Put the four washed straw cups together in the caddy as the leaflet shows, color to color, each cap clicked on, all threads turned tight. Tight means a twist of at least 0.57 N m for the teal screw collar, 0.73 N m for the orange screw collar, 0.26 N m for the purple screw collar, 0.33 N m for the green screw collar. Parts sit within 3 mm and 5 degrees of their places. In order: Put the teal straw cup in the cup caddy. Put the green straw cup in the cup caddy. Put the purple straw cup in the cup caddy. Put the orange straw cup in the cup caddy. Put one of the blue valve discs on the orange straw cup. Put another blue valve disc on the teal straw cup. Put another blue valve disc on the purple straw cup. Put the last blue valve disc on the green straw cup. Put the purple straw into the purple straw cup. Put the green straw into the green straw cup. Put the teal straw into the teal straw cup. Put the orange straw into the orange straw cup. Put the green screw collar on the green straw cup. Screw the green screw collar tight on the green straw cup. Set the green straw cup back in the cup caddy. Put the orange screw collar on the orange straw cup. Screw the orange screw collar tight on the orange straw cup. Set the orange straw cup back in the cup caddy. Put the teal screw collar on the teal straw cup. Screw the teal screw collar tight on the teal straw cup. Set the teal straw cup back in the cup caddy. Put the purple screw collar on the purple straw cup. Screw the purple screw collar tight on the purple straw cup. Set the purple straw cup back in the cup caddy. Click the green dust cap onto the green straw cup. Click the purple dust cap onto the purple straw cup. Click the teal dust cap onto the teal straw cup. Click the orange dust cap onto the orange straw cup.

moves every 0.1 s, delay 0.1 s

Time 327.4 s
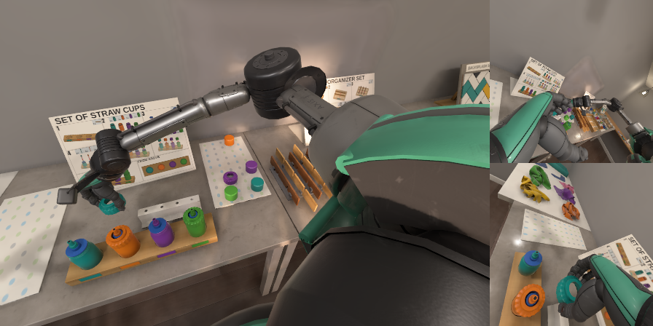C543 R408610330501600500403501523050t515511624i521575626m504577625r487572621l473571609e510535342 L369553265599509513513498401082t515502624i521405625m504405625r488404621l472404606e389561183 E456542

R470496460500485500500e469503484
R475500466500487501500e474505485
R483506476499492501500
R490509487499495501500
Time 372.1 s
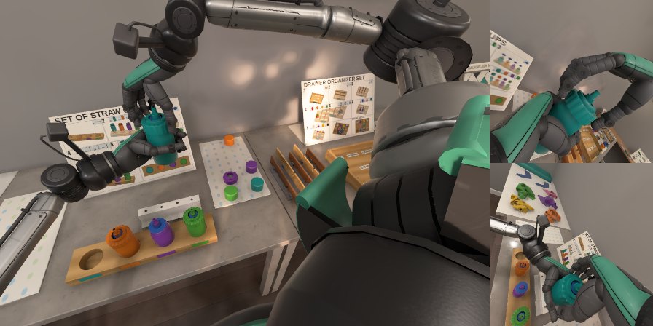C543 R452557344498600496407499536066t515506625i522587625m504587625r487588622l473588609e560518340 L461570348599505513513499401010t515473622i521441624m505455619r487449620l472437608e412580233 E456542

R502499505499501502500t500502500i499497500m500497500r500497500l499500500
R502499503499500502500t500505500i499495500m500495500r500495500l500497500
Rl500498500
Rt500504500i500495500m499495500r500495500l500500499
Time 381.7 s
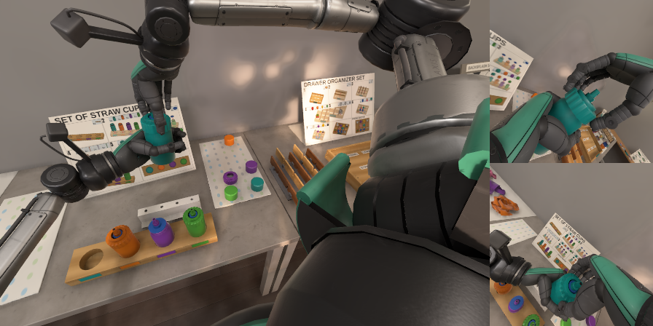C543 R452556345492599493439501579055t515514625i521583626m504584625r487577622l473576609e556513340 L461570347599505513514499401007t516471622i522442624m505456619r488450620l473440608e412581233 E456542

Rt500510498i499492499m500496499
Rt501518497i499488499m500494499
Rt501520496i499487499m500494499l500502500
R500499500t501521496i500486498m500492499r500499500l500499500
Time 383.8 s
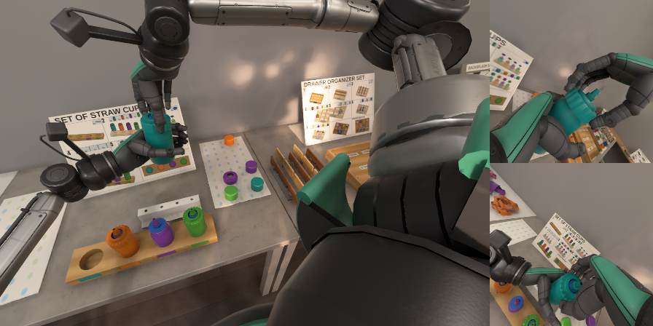C543 R452555345492599493439501579050t515516624i521581625m504582625r487576621l473578609e556513340 L461570347599505513513499401067t515499624i521412625m505421625r488417621l472409609e412580233 E456542

Lt500495500r500497500
Lt500494500m500496500l499500500
Lt500495501i500503501m500499500l500499500
Lt501492501i500505501m500501500r500504500
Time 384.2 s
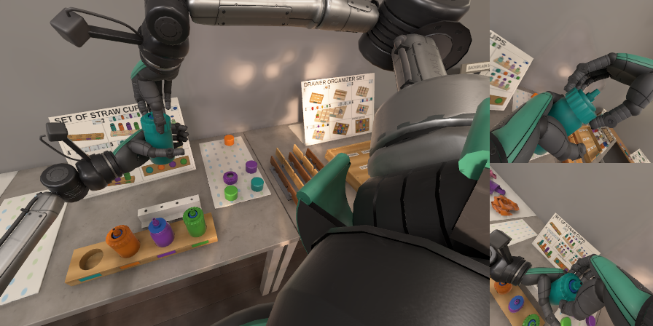C543 R452555345492599493439501579050t515516624i521581625m504582625r487576621l473578609e556513340 L461570347599505513513499401064t515493624i521414625m504414625r488414621l472410609e412581233 E456542

Lt501495500i500504500m500506499r500508500
Lt500498500m500505500
Lt500501500r500505500
Lt500502500i500499500
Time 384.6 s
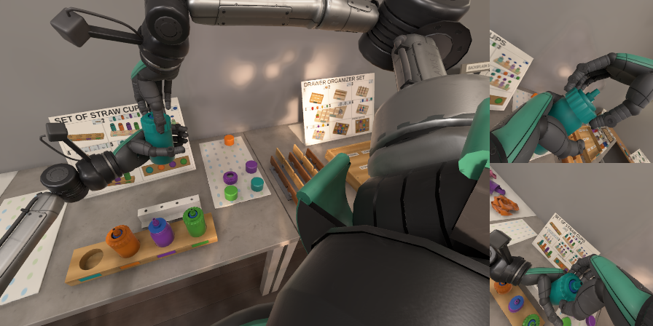C543 R452555345492599492439501579050t515516624i521581625m504582625r487576621l473578609e556513340 L461570347599505513513499401055t515489624i521418625m504419625r488421621l473410609e412581233 E456542

Lt500502500
Lt500502500
Li500499500
Lt500501500
L499499500t500501500i500499500m500499500l500499500
L493499499t500503500i500496500m500496500r500496501l500497499
L486499498t500506500i500492500m500490500r500488501l500496499
L476499496t500508500i500489500m500487500r500483500l500494498
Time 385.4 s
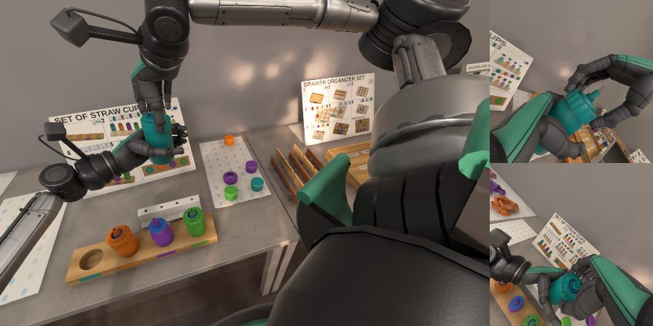C543 R452555345492599493439501579050t515516624i521581625m504582625r487576621l473578609e556513340 L459570347599504513513499401063t515494625i521415625m504417625r488420622l473409608e411580233 E456542

R501500500 L468499495t500507500m500489500
R506500501 L464498495r500493499
R512500501 L463498494e490492496
R512500498500496500500 L463497491
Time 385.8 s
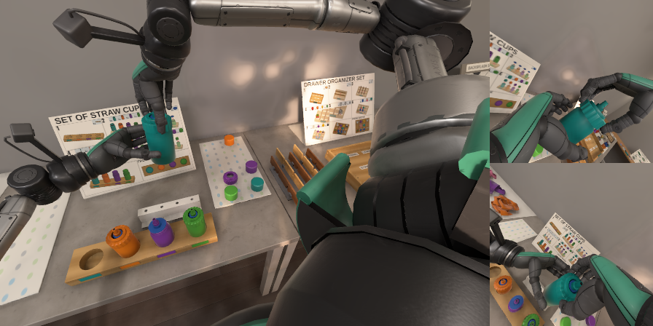C543 R453556346492599493439501579050t515516624i521581625m504582625r487576621l473578609e558513340 L447570346599504513513499401081t515502625i521405626m504405625r488405622l473404607e409579232 E456542

R507502495501492500500 L463496486
R492505489501488500500 L463495476
R476507484501484499500 L464493466
R468509481502482499500e475491505 L464492461e483498467
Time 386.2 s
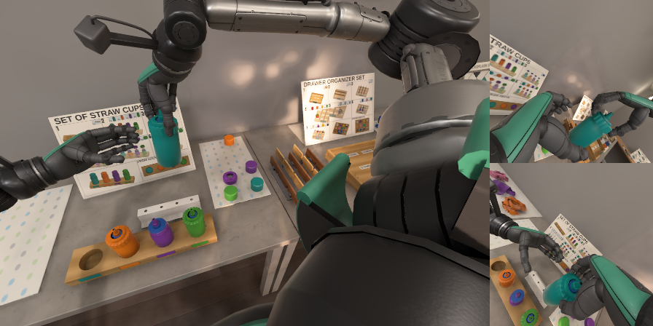C543 R453557342493599493428500570050t515516624i521581625m504582625r487576621l473578609e557515340 L429568337599505514514499401082t515502625i521405625m504405625r488404622l473404606e402577223 E456542

R466510480502482500500e472491504 L464492460
R466512481502482501500 L466491460
R466513482502482501500 L469491460
R466514482502482500500 L469491460
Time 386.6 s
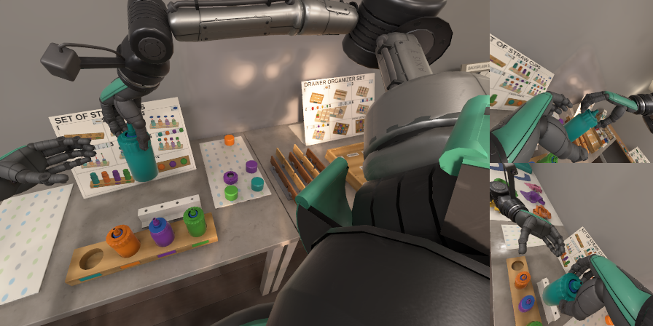C543 R441561335495600494413499550050t515516624i521581625m504582625r487576621l473578609e549512342 L416564322599505514514499401082t515502625i521405625m504405625r488404622l473404606e398576212 E456542

R465516481501483500500 L468491459
R464518481501483501500t503521496i498486499m501493499e465502501 L468491459e492491471
R464520481502482501500 L469491460
R464522481502482500500 L472492464
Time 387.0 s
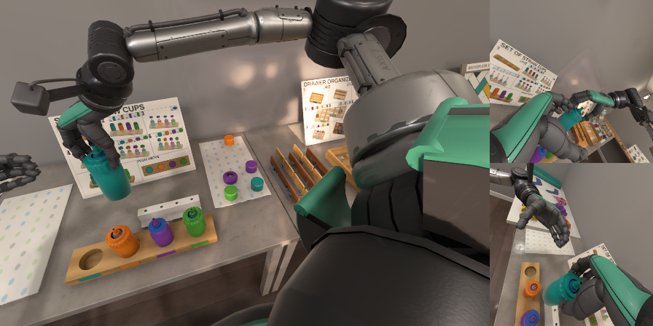C543 R425568327497600495403498525051t515516624i521581625m504582625r487576621l473578609e533513343 L402560304599505514514499401082t515502625i521405625m504405625r488404622l473404606e394573199 E456542

R465525481502482500500 L477494469
R465529481502483501500 L484495478
R465533482501483501500e461521493 L489497486
R467537484501484501500t500521496i500486498e464523491 L494499493
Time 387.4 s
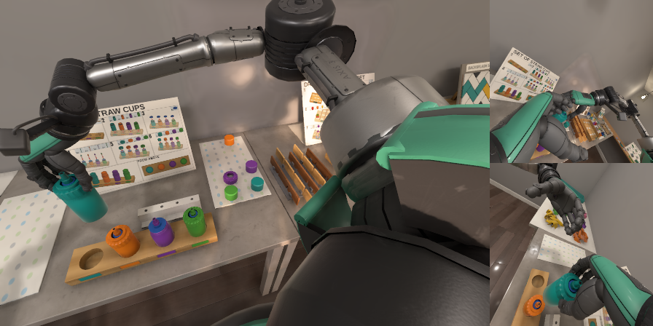C543 R410580319499600498400499498051t517516624i520581626m504582625r487576621l473578609e516519342 L392557291599504514514499401082t515502625i521405625m504405625r488404622l473404606e393570191 E456542

R471541485502486501500e466526490
R476545487501488500500e472532489 L501500500
R481546490501490501500e476532489
R487543493501494501500e483527490 L501499500
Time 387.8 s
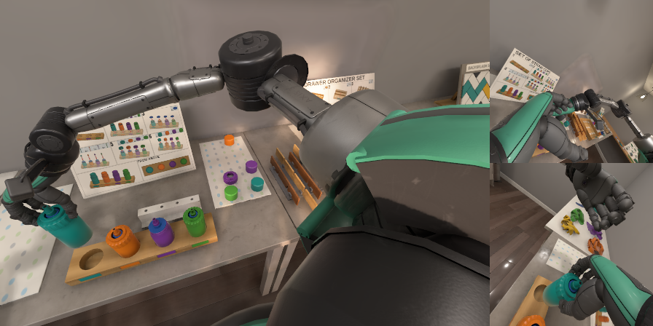C543 R397597313499600499403499476051t516516624i521581626m504582625r487576621l473578609e500531337 L390557289599504513514499401082t515502625i521405625m504405625r488404622l473404606e392570190 E456542

R493539496501497500500e487523491
R497528499
R499519499500499501500
R500509500
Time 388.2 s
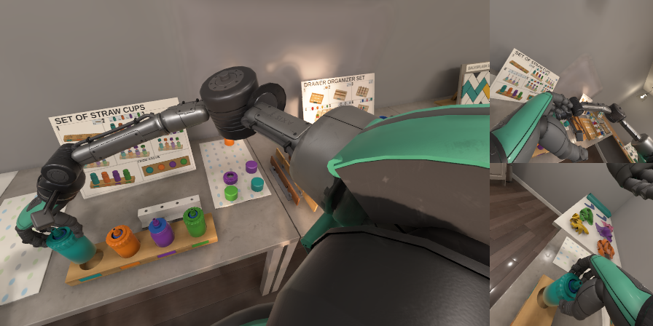C543 R392614311499600500405499470051t516516624i521581626m504582625r487576621l473578609e494541333 L390557289599504513513499401082t515502625i521405625m504405625r488404622l473404606e392570190 E456542

R500502500
hold
hold
hold
hold
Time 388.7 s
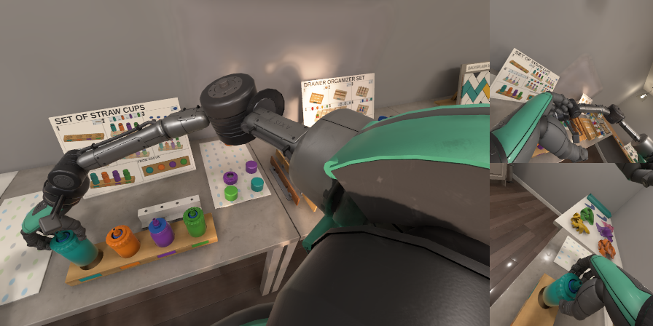C543 R392616311498600500405498469051t516516624i521581626m504582625r487576621l473578609e494543333 L390557289599504513513499401082t515502625i521405625m504405625r488404622l473404606e392570190 E456542

hold
R502505499500500498500
R503510497500500497500
R501512497
R500510500
R500508501
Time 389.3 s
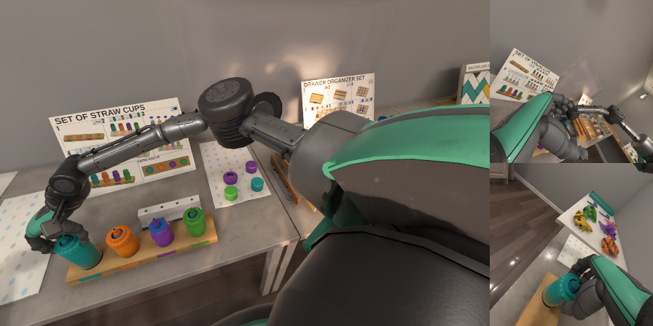C543 R393620310501600500405501469051t516516624i521581626m504582625r487576621l473578609e493545332 L390557289599504513513499401082t515502625i521405625m504405625r488404622l473404606e392570190 E456542

R500506500
R500503500
hold
hold
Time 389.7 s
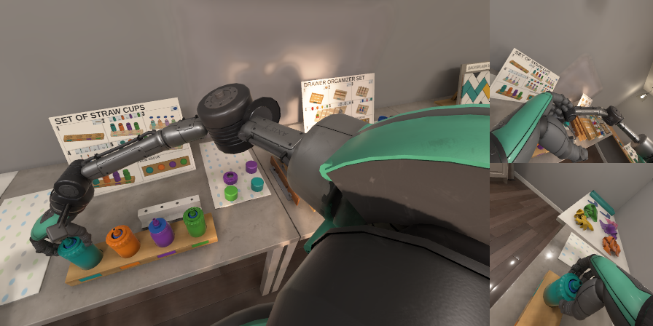C543 R393623310501600500405501469051t516516624i521581626m504582625r487576621l473578609e493547331 L390557289599504513513499401082t515502625i521405625m504405625r488404622l473404606e392570190 E456542

R500499499
hold
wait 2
R500505500
R500510500
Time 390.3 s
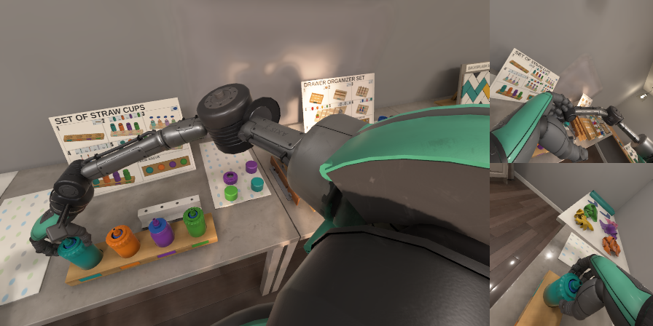C543 R393623310501600500405501469051t516516624i521581626m504582625r487576621l473578609e493547331 L390557289599504513513499401082t515502625i521405625m504405625r488404622l473404606e392570190 E456542

R500510500
R500508500
R500505500
Rt500522495i500487498
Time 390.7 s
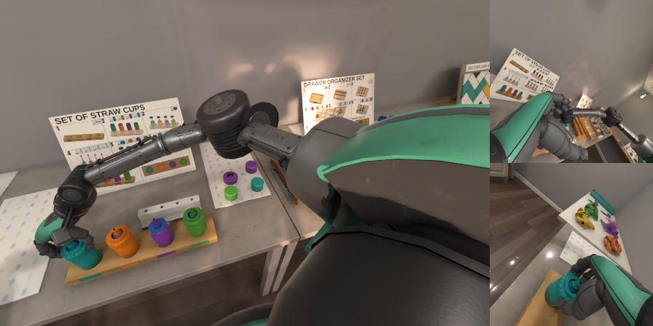C543 R392626310501600500405501469050t516516624i521581625m504582625r487576621l473578609e492549331 L390557289599504513513499401082t515502625i521405625m504405625r488404622l473404606e392570190 E456542

hold
R500504500500500499500
hold
hold
